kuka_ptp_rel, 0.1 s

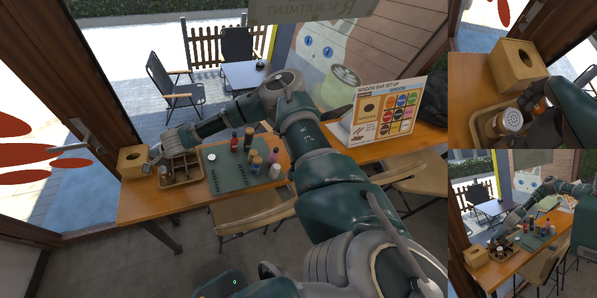R joints 91 27 -118 97 48 -38 66, 572 26 1044, 2 1 -100, 85 52 2, 46, tips 15 17 125, 23 79 126, 6 77 125, -10 42 57, -22 41 52. Torso joints 889. Base. Head -25 50. Camera 125 -35 1606, 58 -27 -77, -42 -91 0

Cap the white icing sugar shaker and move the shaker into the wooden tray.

PTP_REL {A1 1.98, A2 0.93, A3 -1.60, A4 0.09, A5 4.30, A6 3.06, A7 -5.93}
GRIP(49.5)
SET_little({little_x 0.8, little_y -0.2, little_z 2.4})
